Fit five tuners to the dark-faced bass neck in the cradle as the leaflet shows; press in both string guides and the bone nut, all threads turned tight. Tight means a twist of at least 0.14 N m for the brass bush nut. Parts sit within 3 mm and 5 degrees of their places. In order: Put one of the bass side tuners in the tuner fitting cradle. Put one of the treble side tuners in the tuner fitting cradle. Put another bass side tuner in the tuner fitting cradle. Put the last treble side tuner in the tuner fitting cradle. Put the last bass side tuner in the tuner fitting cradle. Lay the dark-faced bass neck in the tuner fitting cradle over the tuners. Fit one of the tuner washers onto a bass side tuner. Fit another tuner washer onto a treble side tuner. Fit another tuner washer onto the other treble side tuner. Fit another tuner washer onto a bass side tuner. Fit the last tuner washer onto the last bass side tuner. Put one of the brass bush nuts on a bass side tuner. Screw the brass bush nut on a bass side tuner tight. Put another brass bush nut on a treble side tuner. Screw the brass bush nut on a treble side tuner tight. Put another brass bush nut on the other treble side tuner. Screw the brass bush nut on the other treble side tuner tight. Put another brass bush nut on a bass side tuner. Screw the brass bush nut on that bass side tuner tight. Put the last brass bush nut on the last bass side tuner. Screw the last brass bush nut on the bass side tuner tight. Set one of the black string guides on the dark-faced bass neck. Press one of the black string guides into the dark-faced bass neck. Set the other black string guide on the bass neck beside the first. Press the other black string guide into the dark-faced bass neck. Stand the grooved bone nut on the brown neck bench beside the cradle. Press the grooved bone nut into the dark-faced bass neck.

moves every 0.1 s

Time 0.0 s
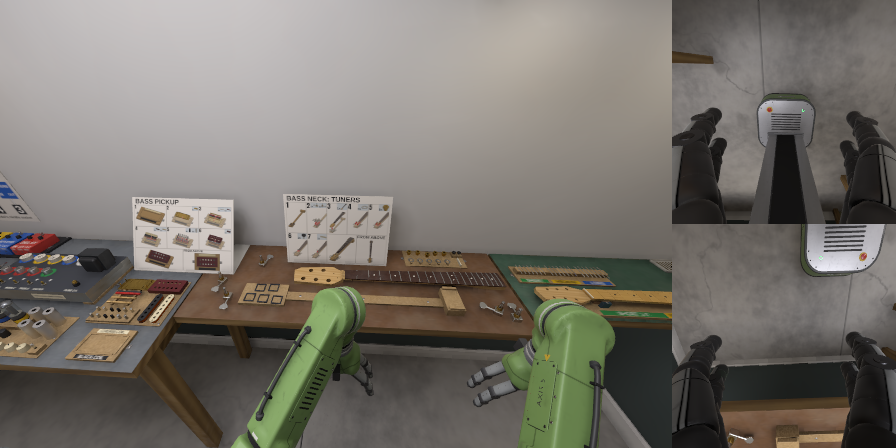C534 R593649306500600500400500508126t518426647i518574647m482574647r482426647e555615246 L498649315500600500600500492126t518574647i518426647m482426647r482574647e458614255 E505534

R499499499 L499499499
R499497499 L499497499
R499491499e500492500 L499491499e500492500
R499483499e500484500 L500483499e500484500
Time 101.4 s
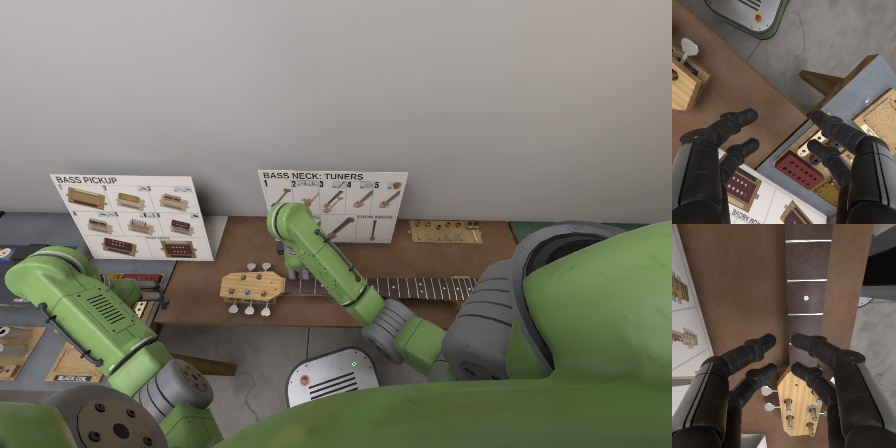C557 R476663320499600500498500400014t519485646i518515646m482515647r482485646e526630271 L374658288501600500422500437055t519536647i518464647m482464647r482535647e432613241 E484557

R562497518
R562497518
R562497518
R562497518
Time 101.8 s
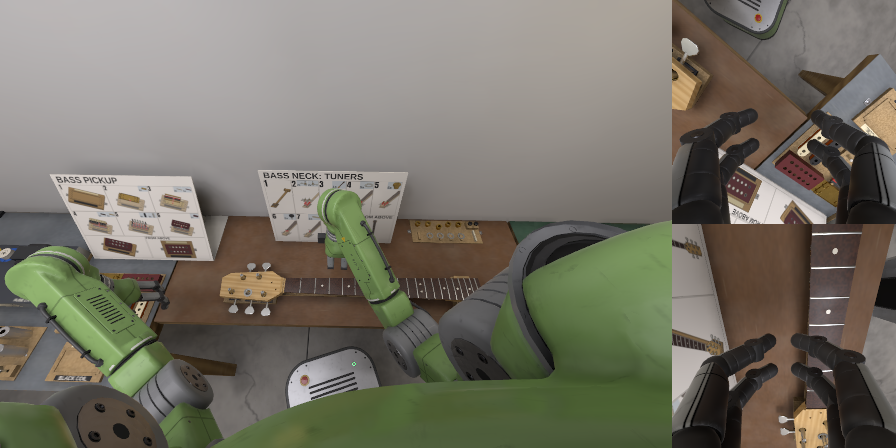C557 R498662327499600500498500400014t519485646i518515646m482515647r482485646e536628266 L374658288501600500422500437055t519536647i518464647m482464647r482535647e432613241 E484557

R561497518
R561498518
R561497518
R562497519
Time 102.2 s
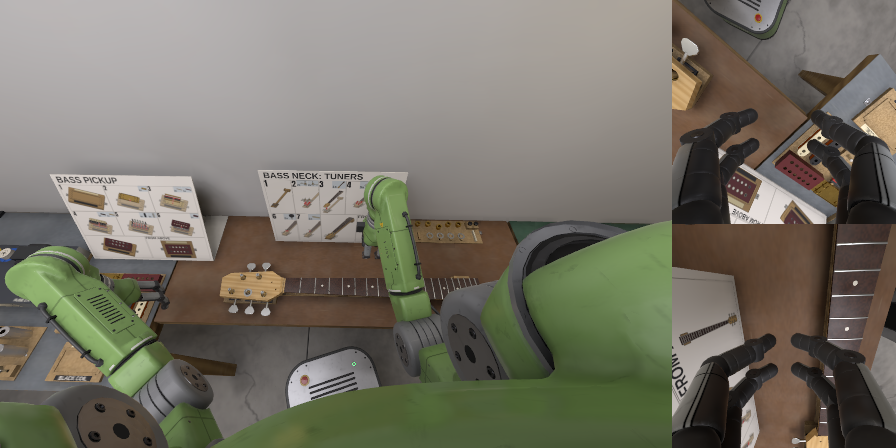C557 R526661336499600500498500400014t519485646i518515646m482515647r482485646e540625264 L374658288500600500422500437055t519536647i518464647m482464647r482535647e432613241 E484557

R562498519
R562500519
R561502520
R560506521
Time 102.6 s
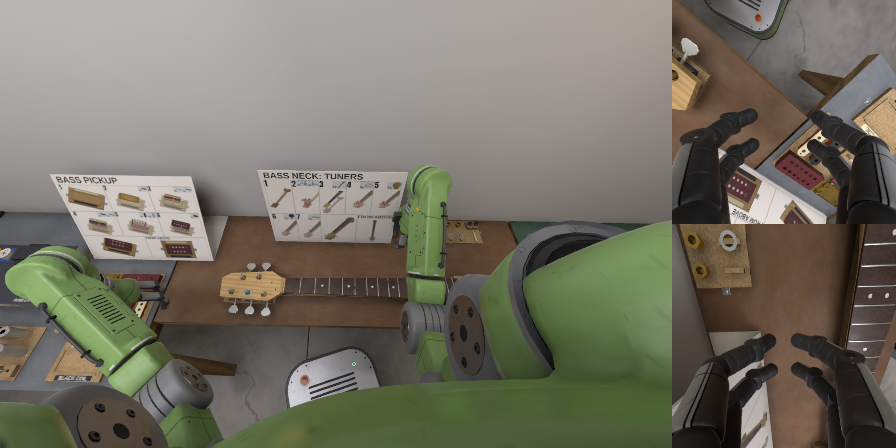C557 R552662344499600500498500400014t519485646i518515646m482515647r482485646e543623271 L374658288500600500422500437055t519536647i518464647m482464647r482535647e432613241 E484557

R558511522
R556518525
R552523526
R544528525
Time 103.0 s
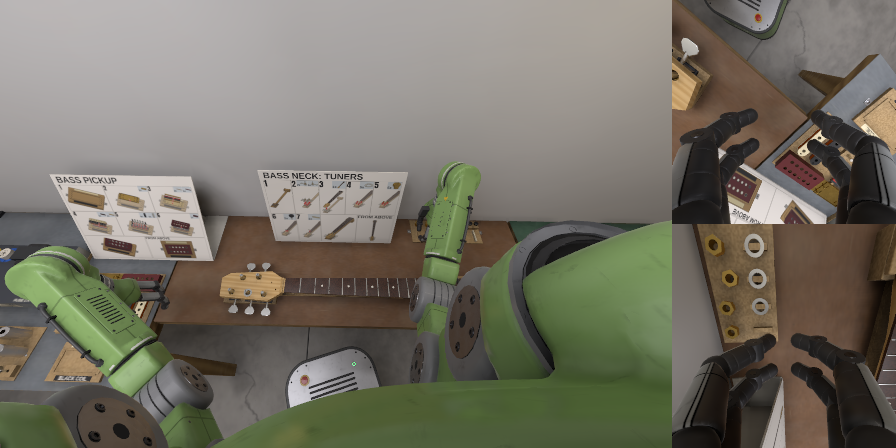C557 R574670355499600499498499400014t519485646i518515646m482515647r482485646e549624283 L374658288500600500422500437055t519536647i518464647m482464647r482535647e432613241 E484557

R534529522
R524525517
R515518512
R507510506
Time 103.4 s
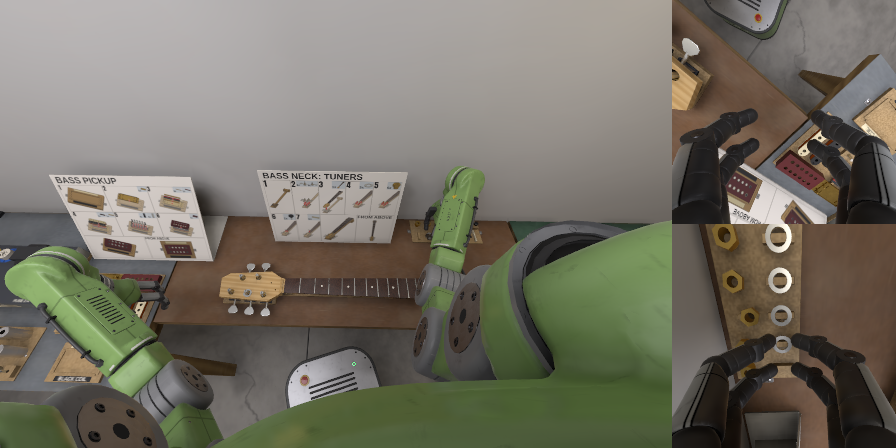C557 R583680361499600499498499400014t519485646i518515646m482515647r482485646e554625290 L374658288500600500422500437055t519536647i518464647m482464647r482535647e432613241 E484557

hold
hold
hold
R500504499
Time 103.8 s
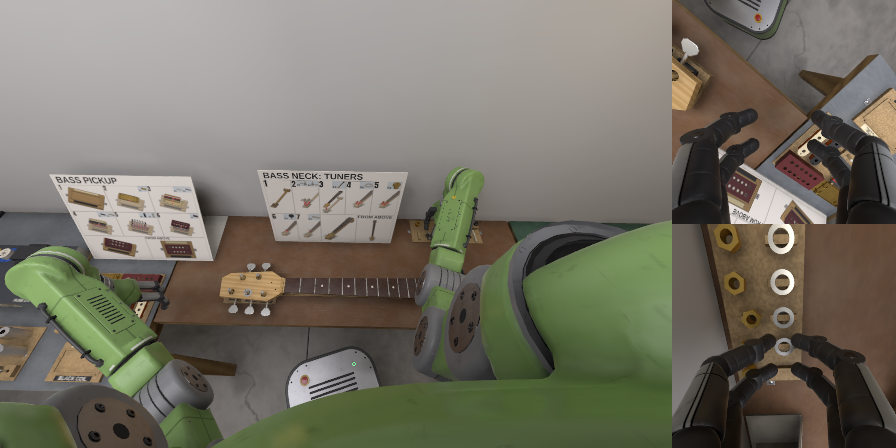C557 R583681362500600500498500400014t519485646i518515646m482515647r482485646e555626291 L374658288500600500422500437055t519536647i518464647m482464647r482535647e432613241 E484557

R500509499
R500511499
R500509500
R500507499
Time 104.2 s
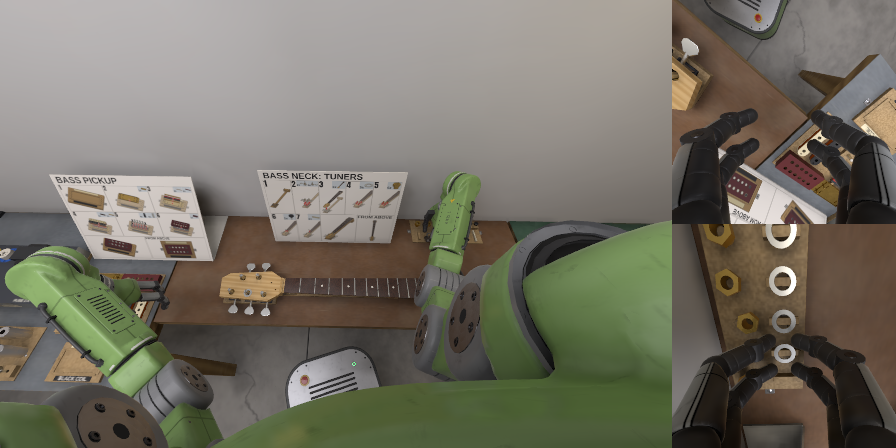C557 R583685362500600500498500400014t519485646i518515646m482515647r482485646e554627290 L374658288500600500422500437055t519536647i518464647m482464647r482535647e432613241 E484557

R500504499
R499502499
hold
R500499499
Rt500502500i500498500m500496499r500502500
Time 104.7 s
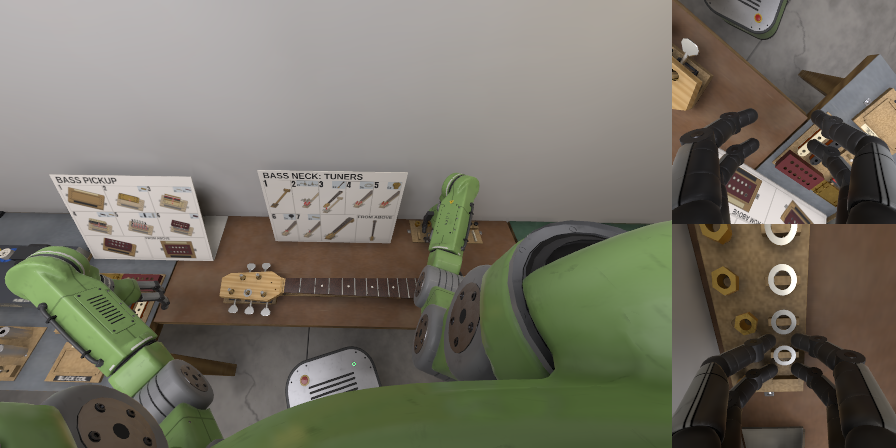C557 R583686362500600500498500400014t519485646i518515646m482515647r482485646e554627290 L374658288500600500422500437055t519536647i518464647m482464647r482535647e432613241 E484557

Rt500504500i500496500m500494499r500504500
Rt500504500
Rt500504500i500496500m500495500r500504500
Rt500504500i500496500m500496500r500504500
